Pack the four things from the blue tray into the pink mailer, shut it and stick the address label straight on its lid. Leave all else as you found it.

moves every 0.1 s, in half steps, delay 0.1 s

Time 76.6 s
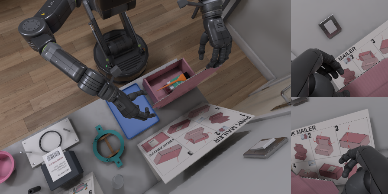C571 R518656294577558528534500406073t518499625i520599626m504575622r490540566l479539559e414641355 L566625326504593462463536585032t515477624i521430625m504430625r488429622l473427609e582632427

Rt498495499m501511499
hold
Rt500501500i501499500m500499500 Li500501500r500501500
Rt500506501i501494500m500492500 L502502501t500495500i500505500m500504500r500505500l500504500
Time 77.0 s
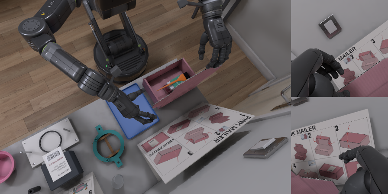C571 R518656294577558528534500406096t515488623i523604625m506605625r490540566l479539559e414641355 L566625326504593462463536585032t515477624i521430625m504430625r488429622l473427609e582632427

Rt500512501i500489500m500488500 L503510499
R500498504501502498500t500515501m500488500 L503524495t500495500i500505500m500504500r500505500l500505500
Rt500513500i500490499m500488500 L505534489t500496500i500505500m500504500r500505500l500505500
R501498503500500500500t500512500i500488500m500488500 L504540486t500496500i500505500m500504500r500505500l500505500
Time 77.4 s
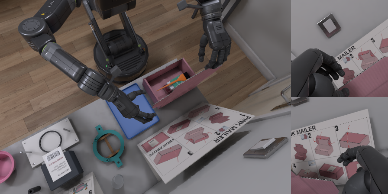C571 R518656294577557527534500406079t515499624i523593625m506593625r490540566l479539559e413641355 L566628326504593462463536585023t515472624i521435625m504434625r488434622l472431609e583634427

Rt500513500i500487500m500488500 L501538487t500496500i500505500m500504500r500505500l500506500
Rt500512500i500488500m500489500 L501530491t500496500i500506500m500504500r500505500l500506500e500512496
Rt500504500i500499500m500499500r500500499 L502520494t500496500i500506500m500504500r500505500l500506500
Rt500499500i500499500m500498500r500501500 Lt500496500i500506500m500504500r500505500l500506500
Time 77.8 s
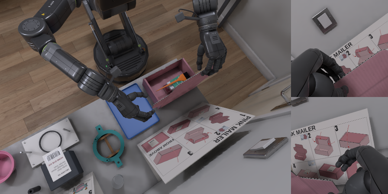C571 R518656294577557528534500406048t515515624i523578625m506578625r490540566l479539559e413641355 L566636322504593463463536585013t515467624i521441626m504439625r488440622l472438610e583638426

Rt500502500i500497500m500497500 L501500503t500496500i500506500m500504500r500505500l500506500
Ri500497500m500497500 L500498504t500496500i500505499m500504500r500505500l500505500
Rt500508499i500496500m500496499r500500497l500500498 L498500506498500499500i500502499m500504500r500504500
Rt499500500i500501500m500499500r500499500l500499500 L494500513493500496500t500501500m500505500
